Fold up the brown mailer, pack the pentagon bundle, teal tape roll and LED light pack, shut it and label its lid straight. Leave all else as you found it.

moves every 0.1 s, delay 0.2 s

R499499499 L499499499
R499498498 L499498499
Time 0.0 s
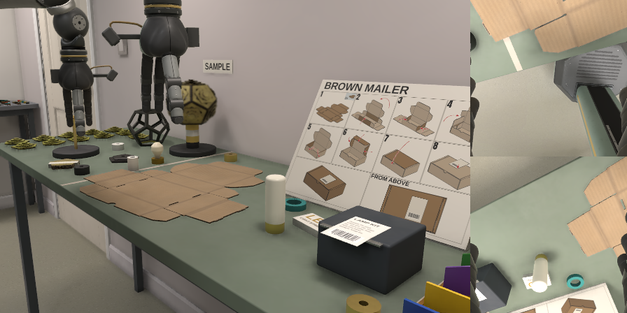C514 R474524426500600500466500594126t500425645i523574647m500574647r477574647e456441352 L409544499499600499535500406126t500576645i523426647m500426647r477426647e342465528

R500495498e501496501 L500494499e501494500
R500490498e501490501 L500489498e502488500
R499485499e501485502 L499484498e502484500
R499480499e501482502 L499480499e501481500
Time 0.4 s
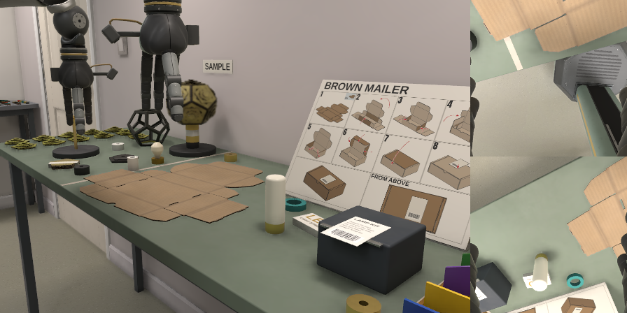C514 R474522426500600500465500594126t500425645i523574647m500574647r477574647e456440352 L409543499499600499535499406126t500576645i523426647m500426647r477426647e342464528

R499476499e500479501 L499477499e501478500
R499473498e498477501 L499473499e501476499
R499475498e498478501 L499474498e501477499
R499478498e500480502 L500477498e502479499
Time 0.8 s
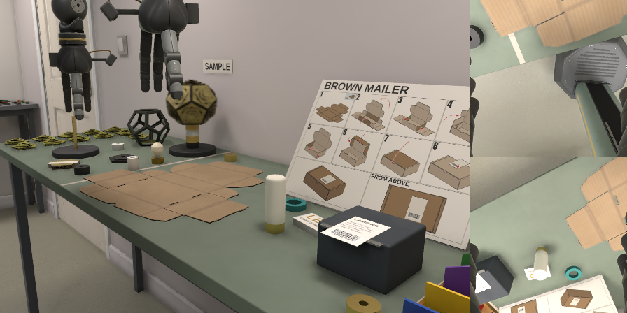C514 R474513426500600500466500594126t500425645i523574647m500574647r477574647e456432352 L409534499499600499535499406126t500576645i523426647m500426647r477426647e342456528

R500479499e500480502 L500479499e502479500
R500479499e500480502 L499479499e501479500
R499478499e500480501 L499478498e501479500
R499479498e501481501 L499479498e501479500
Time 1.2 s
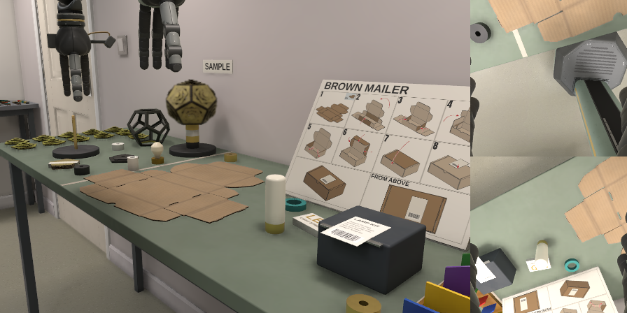C514 R474503426500600500466500594126t500425645i523574647m500574647r477574647e456422352 L409524499499600499535500406126t500576645i523426647m500426647r477426647e342446528

R499479498e500480501 L499478499e501479500
R499480498e500480502 L499479499e502479500
R499478499e500480502 L500478498e502478500
R499480499e501481502 L499480498e502479500
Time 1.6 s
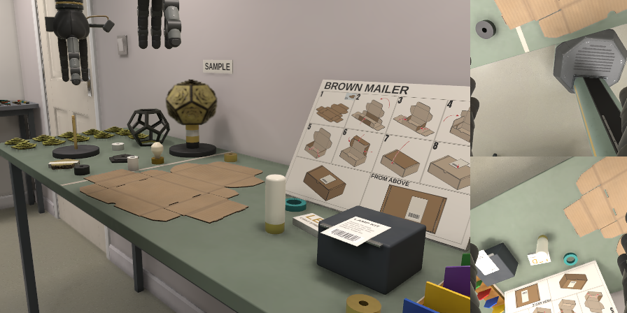C514 R474494426500600500466500594126t500425645i523574647m500574647r477574647e456413352 L409514499499600499535499406126t500576645i523426647m500426647r477426647e342438528

R499479498e501480501 L499479499e501479500
R499478498e500479501 L499478499e501478500
R499478498e500480501 L500478498e502478500
R499480498e501481502 L499479498e502479500
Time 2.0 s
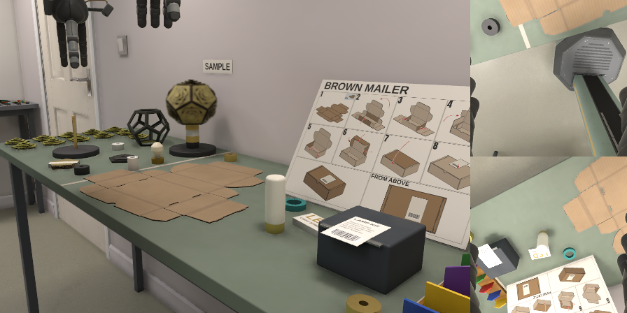C514 R474485426500600500466500594126t500425645i523574647m500574647r477574647e456404352 L409505499499600499535499406126t500576645i523426647m500426647r477426647e342428528

R500479499e500480502 L499478499e501479500
R500479499e500480502 L499478499e501479500
R499479498e501480501 L499479498e502479500
R499479498e501480501 L499479498e502478500
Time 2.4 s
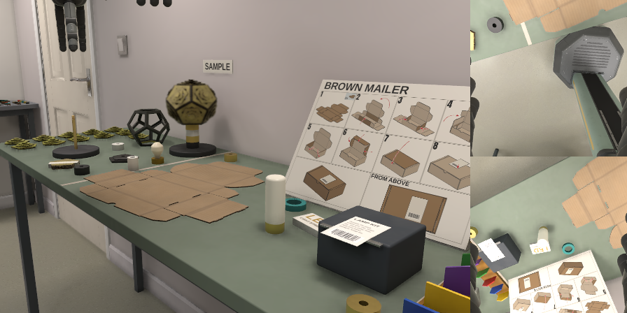C514 R474476426500600500466500594126t500425645i523574647m500574647r477574647e456395352 L409496499499600499535499406126t500576645i523426647m500426647r477426647e342419528

R499479498e501480502 L500479498e502478500
R499482498e501481502 L500481498e502480500
R499486498e502483502 L499485499e502482501
R499491498e502489502 L499491499e502488501
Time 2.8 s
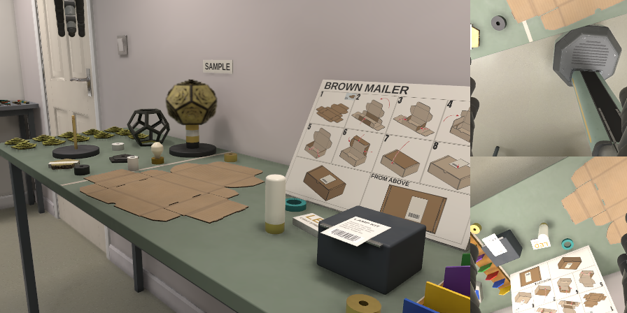C514 R474467426500600500466500594126t500425645i523574647m500574647r477574647e456386352 L409488499499600499535499406126t500576645i523426647m500426647r477426647e342410528

R499495499
L499498498
hold
hold
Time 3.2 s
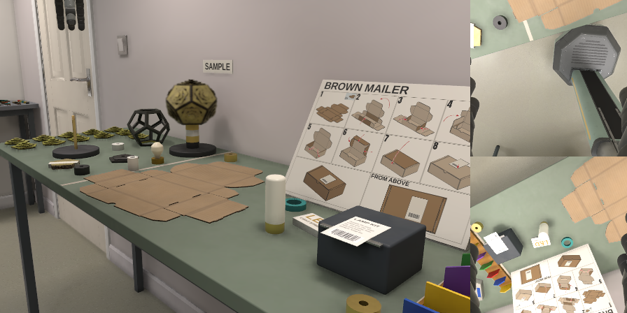C514 R473464426500600500466500594126t500425645i523574647m500574647r477574647e456381352 L409485499499600499535499406126t500576645i523426647m500426647r477426647e342405528

hold
R494499491500501500500 L501499495500494500500t500497500i500503500m500503500r500503500
R488499482500503500500 L504499491500487500500t500493500i500507500m500507500r500507500e510499501
R480499469501505500500e496492469 L507498486500479500500t500490500i500510500m500510500r500510500e515496500
R472498458501507500500e493491458 L509498481501472500500t500489500i500510500m500510500r500510500e519496500
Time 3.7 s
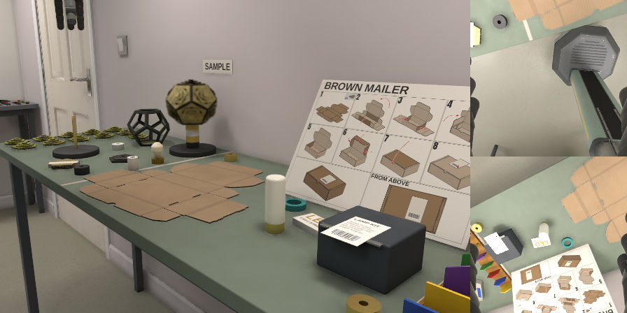C514 R473464425500600500466500594126t500425645i523574647m500574647r477574647e456381351 L409485498499600499539499408126t500575645i523427647m500427647r477427647e343405528

R468498453500507500500e495497456 L510499478501468500500t500497501i500501500m500501500r500501500
R469501455500507500500e498502459 L510499478500467500500t500486503i500506502m500506502r500506502
R473511463500507501500e502507467 L511499480499467499500t500503500i500502500m500502500r500502500
R478523471500505501500 L511499481499467499500t500500498
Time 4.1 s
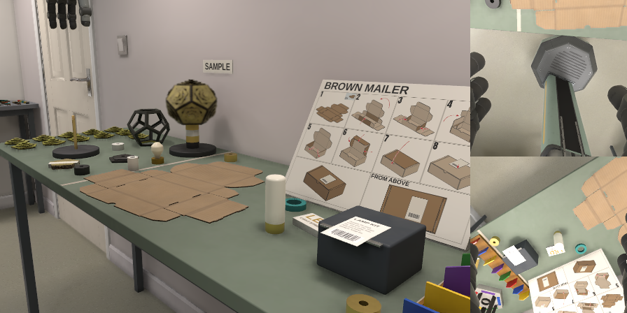C514 R462464409501600500475500597126t500425645i523574647m500574647r477574647e454378333 L413485492499600500571500430109t500565646i523437647m500437647r477437647e351402527

R484536480500503501500 L511500482500467500500t500501498i500501499m500501499r500501499
R490546486500503500500 L511499481500467500500t500493500i500502500m500502500r500502500
R491551488 L511499480500467500500t500478501i500510501m500510501r500510501
R491551488500502500500 L510499480500467500500t500500499i500500499m500500499r500500499e519489490
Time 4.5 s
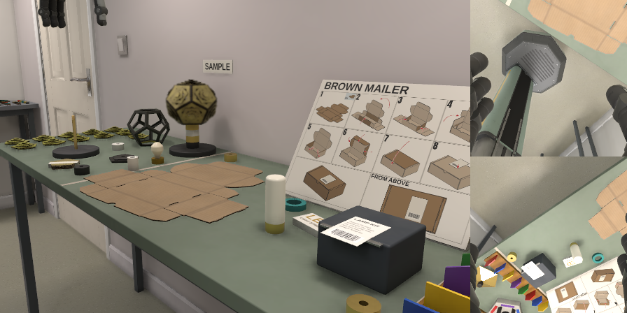C514 R453473396500600501483499598126t500425645i523574647m500574647r477574647e457383322 L418484483500600500596500472106t500563646i523440647m500440647r477440647e359397525

R490551488 L510499479500466499500i500498499m500498499r500498499e519490490
R490552487500502500500 L510499479500466499500e520492490
R490551488 L510500480499467500500e521493491
R491551489500502500500 L510504481499467500500e522495491
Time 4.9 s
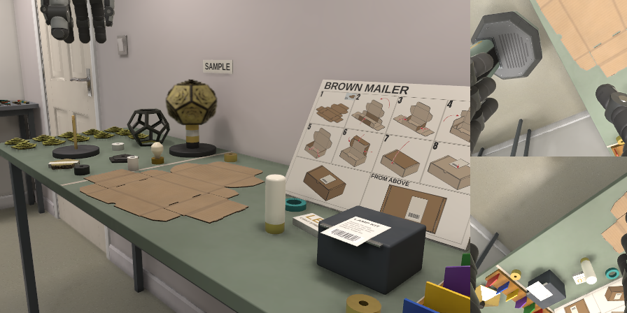C514 R450497391500600500486500599126t500425645i523574647m500574647r477574647e467394325 L423484475500600500597500522095t500556646i523443647m500443647r477443647e368393520

R491551489 L510516481500468500500t500501500
R491549489501502500500 L510529481500469500500
R494537491 L510540482500470499500
R496524493 L510549481499469499500e543521492
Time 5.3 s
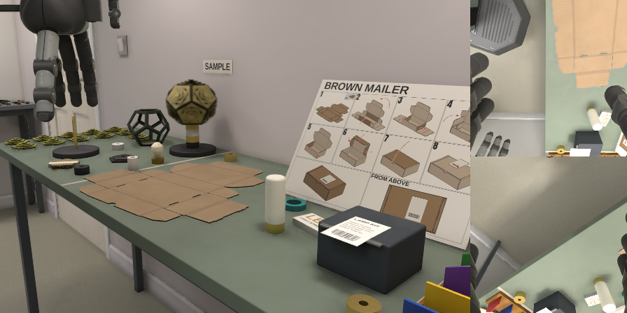C514 R446520387500600499488501599126t500425645i523574647m500574647r477574647e476408332 L428488467499600500575500566103t500562645i523441646m500441646r477441646e378391516

R497511497 L509552481499469499500e545525490
L509553482500469499500e546531488
L509553483500469499500e544535487
L509549483499471500500e538536486
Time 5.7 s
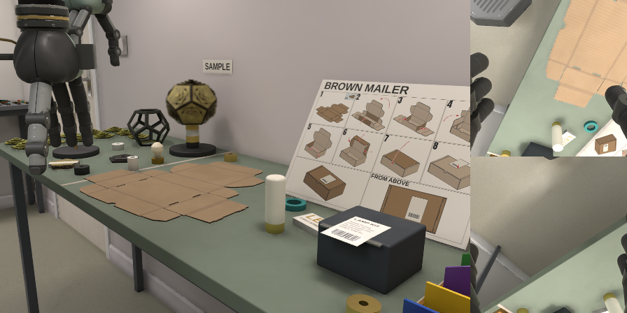C514 R445532384500600500490500599126t500425645i523574647m500574647r477574647e479419334 L433508459500600500538500593103t500562645i523441646m500441646r477441646e397399512

L507538487499478500500
L504525491500485499500
L501512496500492499500
hold
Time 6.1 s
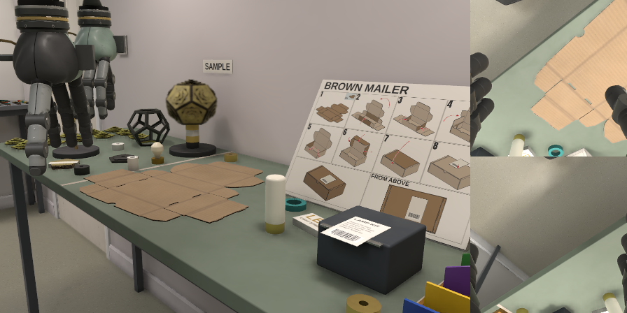C514 R445532384500600500490500599126t500425645i523574647m500574647r477574647e479419334 L437529452499600500497500600103t500562645i523441646m500441646r477441646e413413507

hold
hold
L499499499
hold
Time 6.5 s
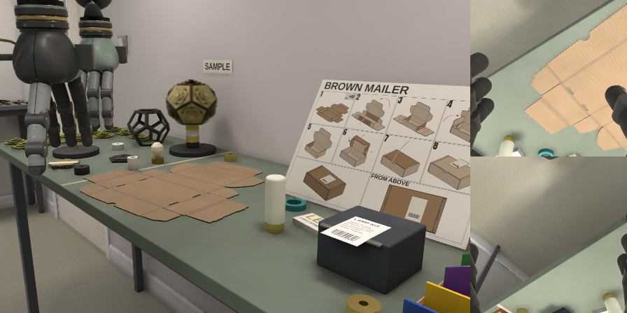C514 R444532384500600500490500599126t500425645i523574647m500574647r477574647e479419334 L438532451500600500490500600103t500562645i523441646m500441646r477441646e415416506

B502500503
B509500514
B518500529
B527500543
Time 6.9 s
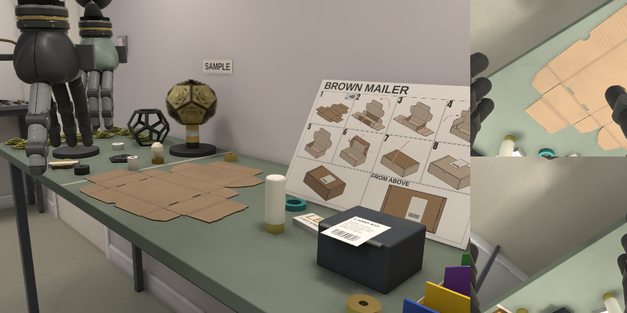C514 R445532384500600500489500599126t500425645i523574647m500574647r477574647e480419335 L438532451500600500490500599103t500562645i523441646m500441646r477441646e415416506

B534501554
B540501563
B544502568
B545502572
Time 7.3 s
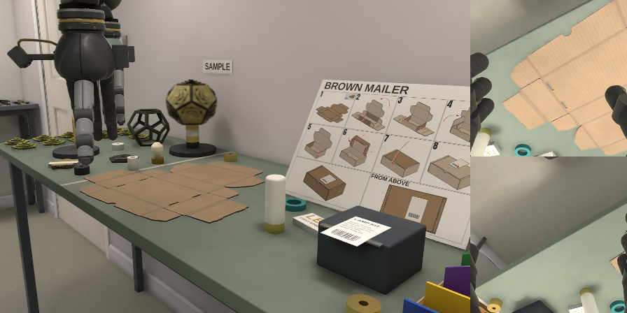C514 R455532398500600501477499597126t500425645i523574647m500574647r477574647e495419353 L439532464500600500478500598103t500562645i523441646m500441646r477441646e411416516

B544502571
B541502566
B537502559
B529501547
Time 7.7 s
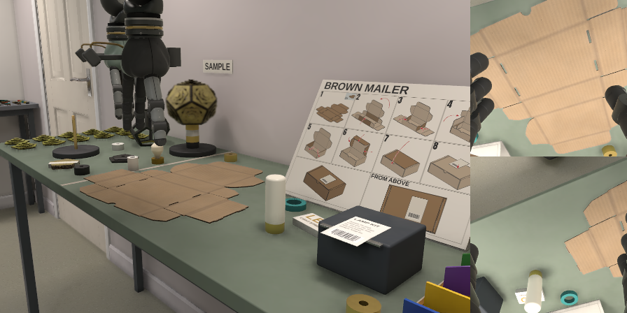C514 R468532427500600500458500591126t500425645i523574647m500574647r477574647e517419391 L440532488500600499458500591103t500562645i523441646m500441646r477441646e400416533

B521500534
B512500520
hold
hold
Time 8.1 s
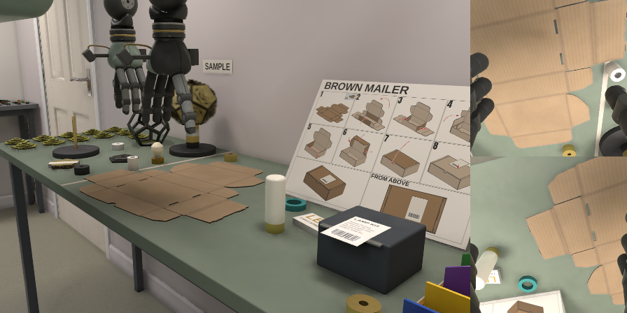C514 R473532449500600500445500583126t500425645i523574647m500574647r477574647e527418421 L436532505500600499445501584103t500562645i523441646m500441646r477441646e390416543

hold
hold
L501501502
hold
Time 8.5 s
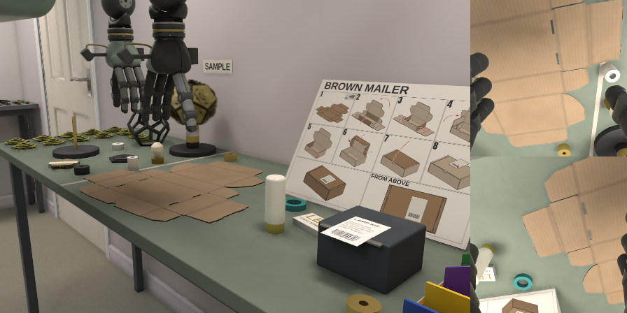C514 R473532450500600501443500582126t500425645i523574647m500574647r477574647e527418423 L435532505500600500444500583103t500562645i523441646m500441646r477441646e389416543

hold
hold
hold
Rt500503501i500499501m500499501r500499501
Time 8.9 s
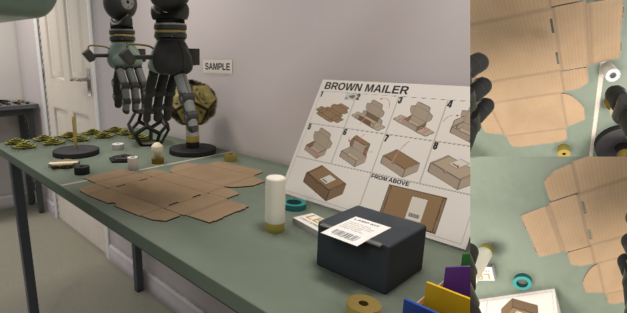C514 R473532451500600500443500582126t500425645i523574647m500574647r477574647e527419423 L435532506500600499444500583103t500562645i523441646m500441646r477441646e389416544

Rt500522508i500492504m500492504r500492504
Rt500556510i500470509m500470509r500470509
Rt500586500i500448509m500448509r500448509
Rt500597479i500447505m500447505r500447505
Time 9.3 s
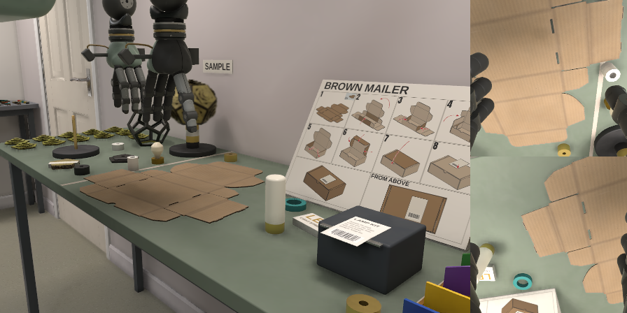C514 R473532450500600500443500582126t500428647i523573648m500573648r477573648e527419423 L435532506500600500444500583103t500562645i523441646m500441646r477441646e389416544

Rt500573476i500463501m500463501r500463501
Ri500482499m500482499r500482499
Rt500517490i500493499m500487499r500493499
Rt500508494i500493494m500479494r500493494
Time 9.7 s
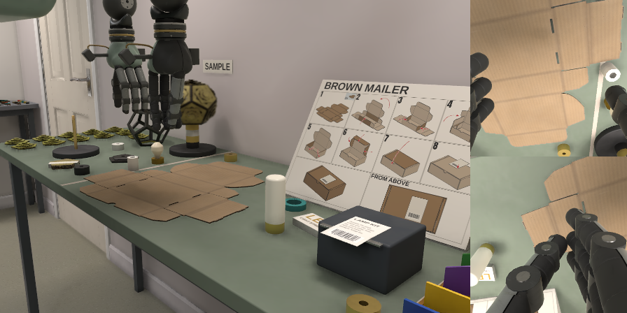C514 R473532450500600500443500582000t500515646i523520657m500525657r477520657e527419423 L435532506500600499444500583103t500562645i523441646m500441646r477441646e389416544

Rt500495498i500492480m500476479r500492480
Rt500483501i500493462m500478461r500493462
Rt500483500i500503462m500486456r500503462
Rt500483502i500506474m500486462r500506474
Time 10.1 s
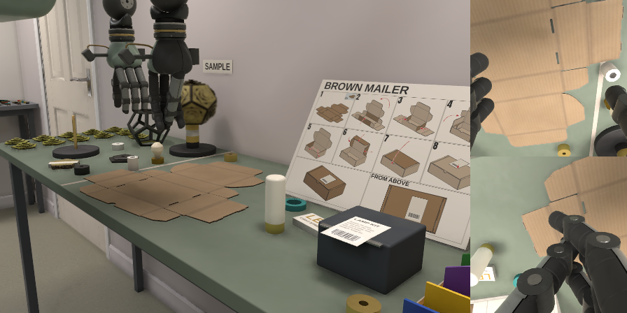C514 R473532450500600500443500582000t500518644i523507650m500527655r477507650e527419423 L435532506500600499444500583103t500562645i523441646m500441646r477441646e389416544

Rt500491500i500508487m500491476r500508487
Rt500493500
Rt500495501i500503497m500500497r500503497
R495504499501503500500 L501502500500503500500t500496500i500503500m500503500r500503500
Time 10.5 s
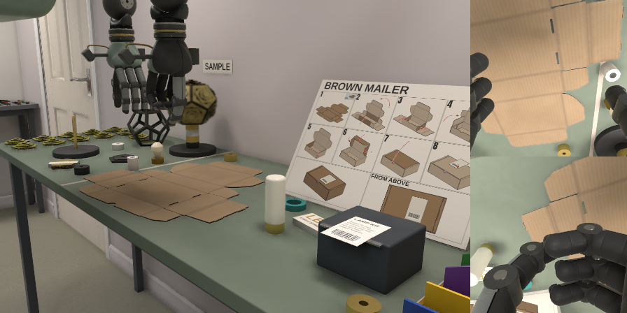C514 R473532450500600500443500582000t500503643i523508611m500513612r477508611e527419423 L435532506500600499444500583103t500562645i523441646m500441646r477441646e389416544

R486515500505509502500t500499501 L506509501500511500500t500493500i500507500m500507500r500507500
R476526500508514503500t500500501i500501500m500499499r500501500 L511516502500519500500t500490500i500510500m500510500r500510500
R469534499511519503500 L516522503500526500500t500489500i500511500m500511500r500511500
R464539499512522504500e494563522 L519526503500531500500i500512500m500512500r500512500e518526499
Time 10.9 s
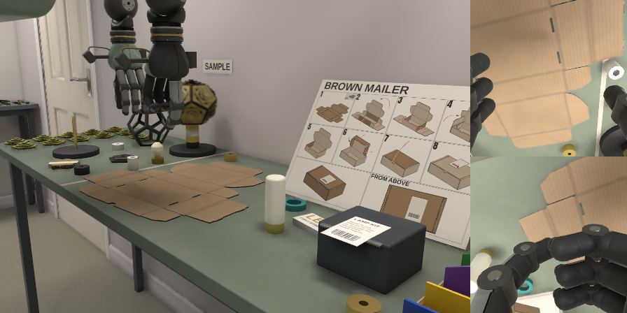C514 R470535451499600504449496586000t500499644i523510608m500513609r477510608e528422425 L436534506500600499450500587098t500559645i523443646m500443646r477443646e391417543

R463539500513522504500t500501501m500499500e492576515 L520527503500532499500t500494500i500505500m500505500r500505500e518527497
R464539501513521504500e489584504 L519527504501532499500t500494500i500505500m500505500r500505500e516528499
R465541502512520503500t500501500e485592489 L519527503501533499500t500493500i500505500m500505500r500505500e516528496
R470542502509516502500e487586472 L519527502500533499500t500502500i500502500m500502500r500502500e514530496
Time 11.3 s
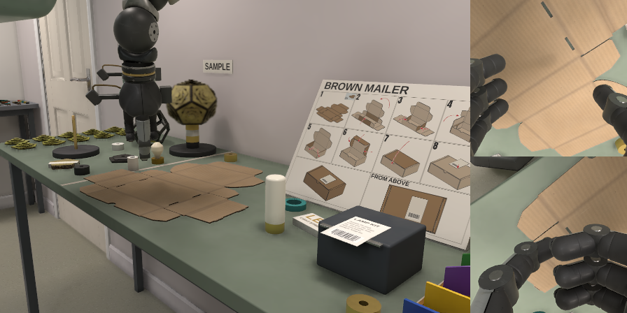C514 R456552451498598521477479595000t500499645i523511609m500512609r477511609e525448434 L444545508499600499491501600077t500550645i523455646m500455646r477455646e398426543

R480539504505509501500e493560464 L520527503500533499500t500491500i500508500m500508500r500508500e514527494
R490531505e499530473 L519528503501531500500t500501500i500502500m500502500r500502500e514529493
R497515504 L519530501501527500500t500496500i500501500m500501500r500501500e514529491
L517535498500521499500t500498500e515531489
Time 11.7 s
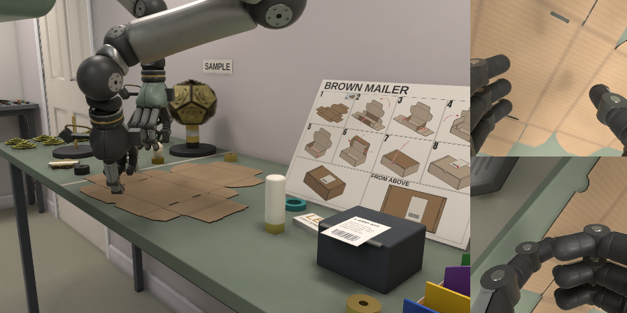C514 R444570453500594533500467594000t500500645i523511609m500511609r477511609e519482426 L453558510500600499540501592070t500547645i523459646m500459646r477459646e405438541

L512539495500510499500e511537489
L507537494e508537489
L503526496e505523492
L500514499
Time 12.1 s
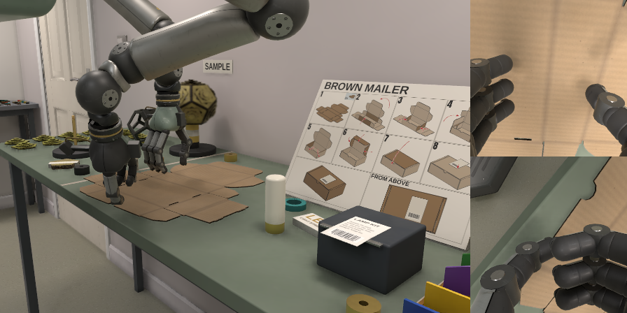C514 R443574454500594534500466594000t500500645i523511609m500511609r477511609e519484423 L460573509500600500565500576065t500543645i523460646m500460646r477460646e411453536

L499509499
L499509499
Lt500499500
Li500500501m500500501
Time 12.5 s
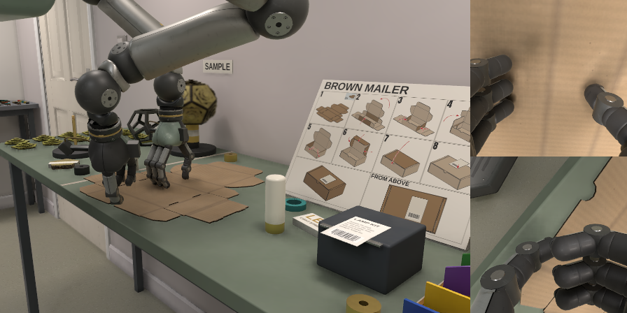C514 R443574454500594534500466594000t500500645i523511609m500511609r477511609e519484423 L461580509500600500565500576064t500542645i523460646m500460646r477460646e412458534

L498509499r500500501
hold
R499501500 L499509497
R499504500 L501508494500501499500
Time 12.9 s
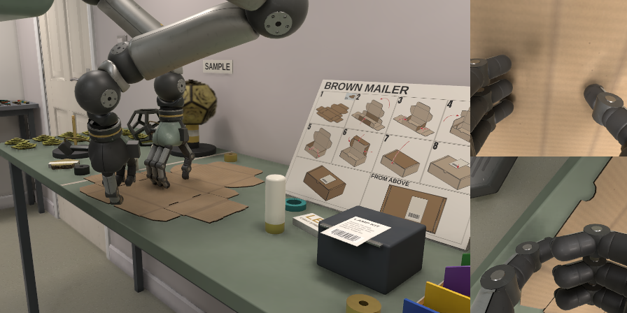C514 R443574454500594534500466594000t500500645i523511609m500511609r477511609e519484423 L461580509499600500565501576064t500542645i523460646m500460646r477460646e412459534

R499507500 L503508490i500500501
R499508500 L507508486m500500501r500500501
R499508500 L509508484i500500501
R499508499 L509508484i500499502m500499502
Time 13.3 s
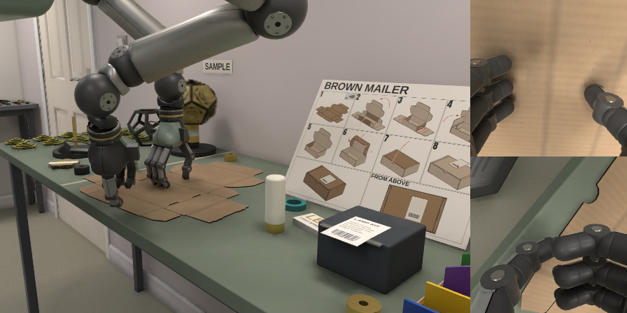C514 R442576455500594534500466594000t500500645i523511609m500511609r477511609e519484423 L462580508499600500566501575064t500542645i523460646m500460646r477461646e413459533

R500506499 L508508486r500499502
R500505499 L505509489r500498502
R500504500 L503510491t500499500m500498501r500498501
L502510493501499498500i500498501
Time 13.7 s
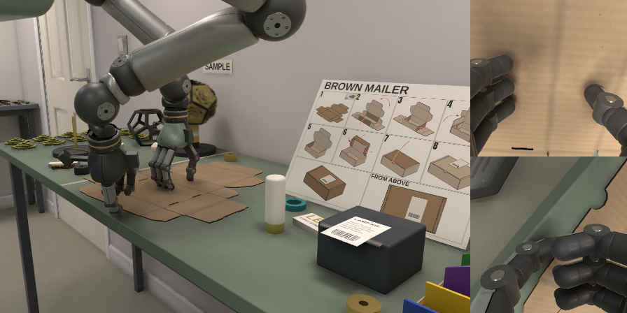C514 R442579455500594534500466594000t500500645i523511609m500511609r477511609e518485423 L465580504499600499567501575063t500542645i523461647m500461647r477461647e416460531

Lm500497501
R501500499 Lr500498501
hold
Rt500499501 Lm500498500r500498500
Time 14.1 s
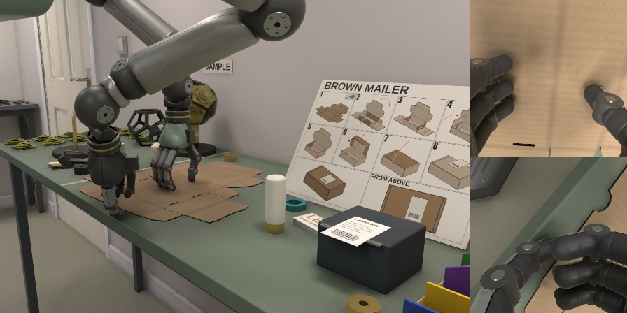C514 R442580455500594534500466594000t500500645i523511609m500511609r477511609e518485423 L466580503498600499567502575063t500542645i523460647m500460647r477460647e417460530

R501500502 L499510498t500499501m500499500r500499500
R504501507 L499510499i500499500
R506502511 L498510500
R506502510t500498501e501495505 L497510499
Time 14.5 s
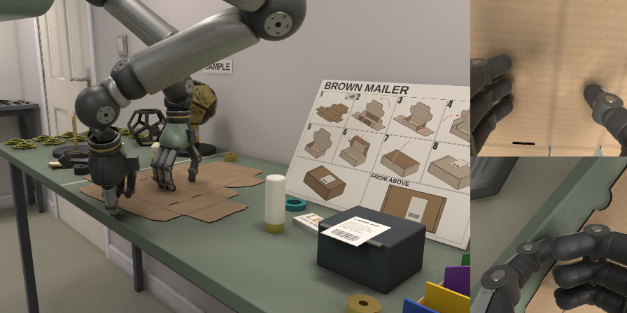C514 R442580455500594534500466594000t500501645i523511609m500511609r477511609e518485423 L466580503499600499566502575065t500541645i523460647m500459647r477459647e417460530

R505502508 L497510498m500501500r500501500
R504501506t500497502 L496510497
R505501505 Lt500500501m500501500r500501500
R505500505 Lt500499500i500499501m500501501
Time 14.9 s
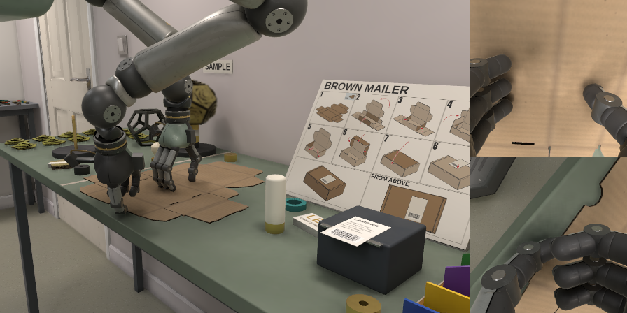C514 R444580458499594534499466594000t500501644i523511609m500511609r477511609e519483424 L466580503500600500566501575065t500541645i523459646m500459646r477459647e417460530

R505499504 Lt500499500
R505498504 Lr500500501
R504498503
R504498503t500502499
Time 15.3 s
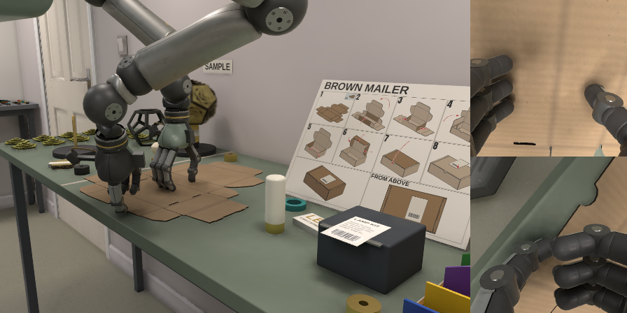C514 R444580458499594534500466594000t500498646i523511609m500511609r477511609e519483424 L466580502500600500566500575065t500543645i523461646m500460646r477460646e417460530

R504499502t500504498 Lt500498500i500498501
hold
Rt500506497 Li500497502
hold
